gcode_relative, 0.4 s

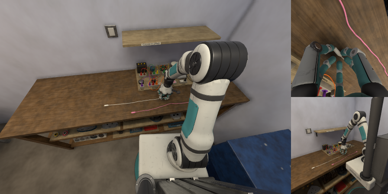R 512 9 27, 0 3 -100, -12 99 2, 38, tips 0 -37 147, 18 -6 147, 13 18 147, -13 18 147, -17 -6 147. Base. Camera 15 185 723, 58 -2 -81, -3 -100 0

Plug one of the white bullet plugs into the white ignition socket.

G91 G1 X0.1 Y0.5 Z-8.2 A0.0 B0.2 C0.0 S37.9
